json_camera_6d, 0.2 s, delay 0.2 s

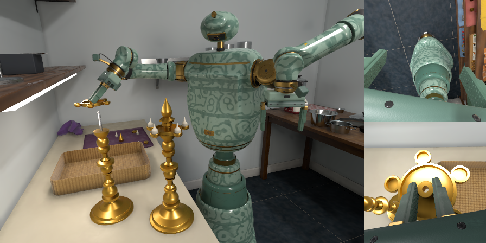R -336 -84 850, -57 81 -16, -54 -22 81, 22. L 330 18 747, 3 96 29, -99 0 12, 110. Base. Camera 523, -3 -96 -28
{"right": {"position": [-0.336, -0.084, 0.850], "rotation": [-0.619, -0.544, -0.566, -0.543, -0.225, 0.809], "gripper": 0.022}, "left": {"position": [0.330, 0.018, 0.747], "rotation": [-0.112, 0.296, -0.949, -0.993, -0.002, 0.117], "gripper": 0.110}, "base": [0.000, 0.000, 0.000]}

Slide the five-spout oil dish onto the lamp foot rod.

{"right": {"position": [-0.293, -0.090, 0.751], "rotation": [-0.494, -0.513, -0.702, -0.745, -0.166, 0.646], "gripper": 0.000}, "left": {"position": [0.330, 0.018, 0.747], "rotation": [-0.112, 0.296, -0.949, -0.993, -0.003, 0.117], "gripper": 0.110}, "base": [0.000, 0.000, 0.000]}
